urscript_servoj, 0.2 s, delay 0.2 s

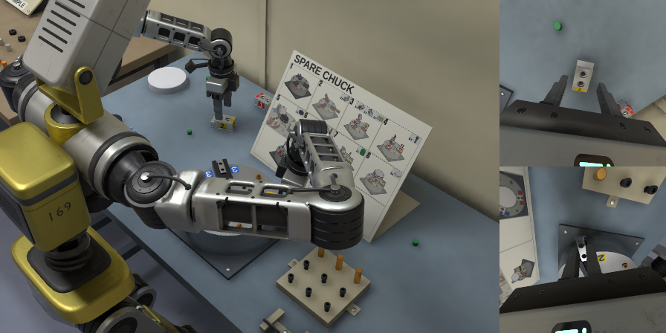R joints 107 63 -118 117 -79 71 -65, 370 -240 106, -7 16 -98, -91 -41 -1, 14. L joints 95 26 -114 72 -79 71 -21, 538 163 62, 0 0 -100, 90 44 0, 56. Torso joints 414. Base. Camera -309 -814 1032, 51 53 -68, 71 -70 -1
servoj([1.8719, 1.1057, -2.0552, 2.0428, -1.3823, 1.2370, -1.1381]) # right
rq_move(223) # right
servoj([1.6506, 0.4530, -1.9819, 1.2552, -1.3753, 1.2400, -0.3648]) # left
rq_move(126) # left
set_torso([0.414])
set_base([0.000, 0.000, 0.0000])

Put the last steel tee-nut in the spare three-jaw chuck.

servoj([1.9011, 1.0331, -2.0639, 2.1064, -1.4873, 1.2867, -1.0575]) # right
rq_move(255) # right
servoj([1.6514, 0.4545, -1.9820, 1.2574, -1.3756, 1.2396, -0.3641]) # left
set_base([0.000, 0.000, 0.0004])
